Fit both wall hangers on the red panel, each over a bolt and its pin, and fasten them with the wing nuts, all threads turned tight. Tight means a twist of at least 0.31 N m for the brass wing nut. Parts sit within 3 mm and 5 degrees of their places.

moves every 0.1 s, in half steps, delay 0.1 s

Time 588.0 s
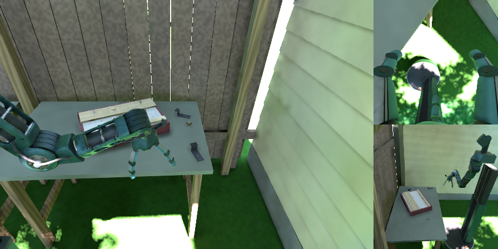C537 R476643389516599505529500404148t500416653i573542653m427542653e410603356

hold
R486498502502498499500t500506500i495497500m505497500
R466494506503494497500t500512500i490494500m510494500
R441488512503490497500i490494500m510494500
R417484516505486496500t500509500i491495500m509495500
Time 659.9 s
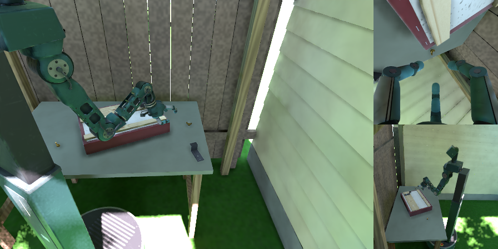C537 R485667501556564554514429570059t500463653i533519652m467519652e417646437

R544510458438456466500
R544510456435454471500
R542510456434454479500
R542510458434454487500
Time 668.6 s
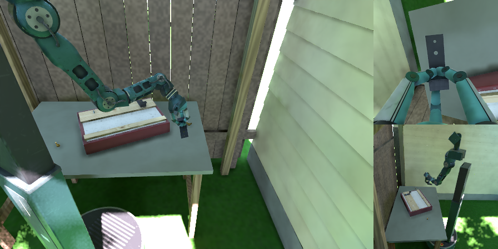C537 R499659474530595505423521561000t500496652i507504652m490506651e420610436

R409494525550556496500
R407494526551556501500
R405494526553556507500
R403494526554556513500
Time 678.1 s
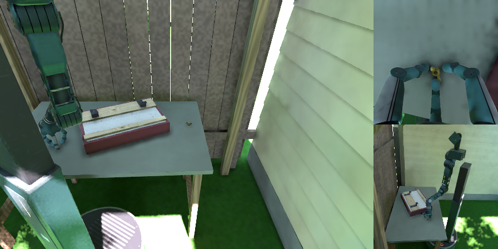C537 R338698465500600501600500501029t500478652i521512652m480512652e394616418

Rt500505498i491495497m508496497
Rt500506497i491495496m508495496
hold
R504506497
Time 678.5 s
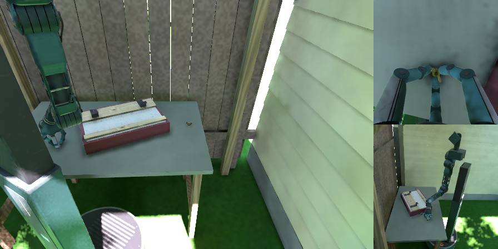C537 R337698465500600501600500501016t500483650i514508650m486508650e394616418

Rt500503500m504498499
hold
R504502499
R504498499e498492502
R504494499e498486502
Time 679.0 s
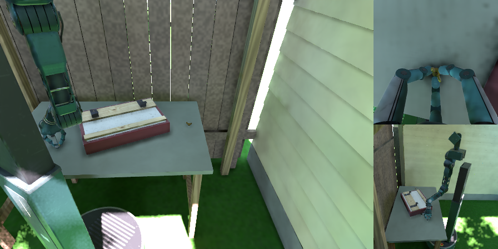C537 R338698465500600500600500501015t500484651i514508650m487508650e394616418

R500494500
hold
hold
R500498500
hold
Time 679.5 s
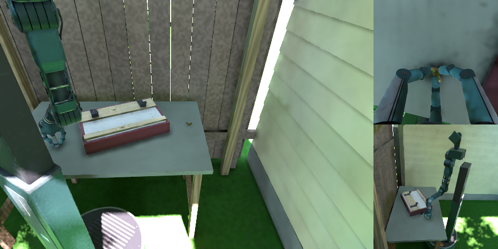C537 R338697465500600500600500501015t500484651i514508650m487508650e394614418

R500498500
R502486502
R505472505502498502500
R511458512505494505500
R517446523510492508500
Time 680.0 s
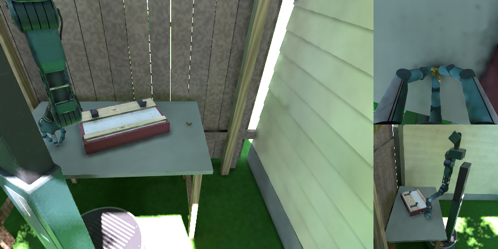C537 R338693466499600502600501502015t500484651i514508650m487508650e396614416

R527434539514486509500
R538430553519480510500
R545432566518474506500t500503499i494497498m505497498
R548438572515470501500
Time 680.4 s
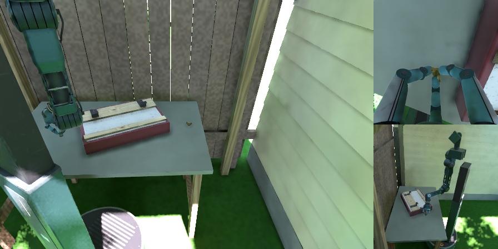C537 R343681473492599511599507512015t500484651i514508650m487508650e398614413

R549442576511466496500
R551448579509464492500
R552454583506464489500
R553462585501466487500
